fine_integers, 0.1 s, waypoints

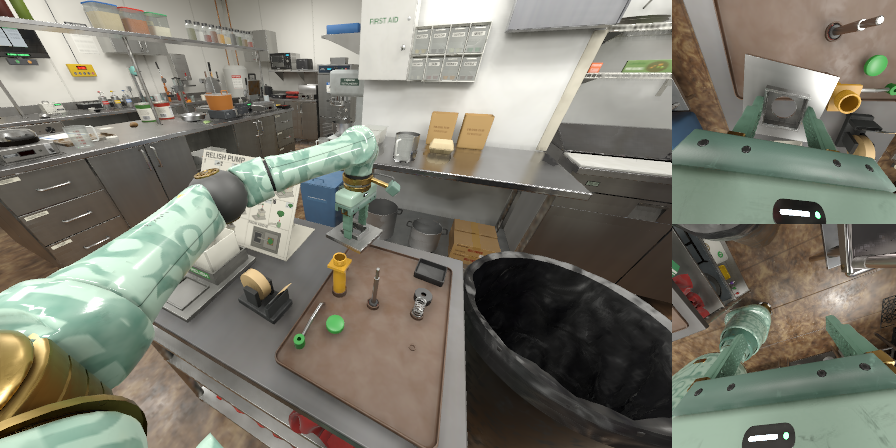R 355 -446 297, 0 0 -100, 0 -100 0, 110. L 601 256 155, 1 -1 -100, -99 13 -1, 54. Base. Head 31 34. Camera 160 46 496, 71 43 -56, 52 -85 0
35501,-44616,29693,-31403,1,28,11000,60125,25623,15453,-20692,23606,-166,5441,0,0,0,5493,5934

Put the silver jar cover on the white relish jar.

35475,-44615,29727,-31414,1,6,11000,56834,32538,18187,-21950,22476,-31,4912,24,-32,4,5469,5933
